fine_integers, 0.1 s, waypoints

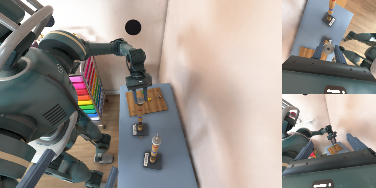R 318 -230 1358, 13 99 -7, 99 -13 0, 110. L 381 146 1060, 12 -32 -94, -93 -37 1, 37. Camera 427 -281 1626, -7 63 -77, 99 11 0
31819,-23009,135837,-13627,-11908,-12713,11000,38086,14578,105982,24068,-16367,4176,3679

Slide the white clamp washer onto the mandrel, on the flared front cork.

31798,-22929,135803,-13626,-11907,-12712,11000,38073,14576,104762,24068,-16362,4164,2684
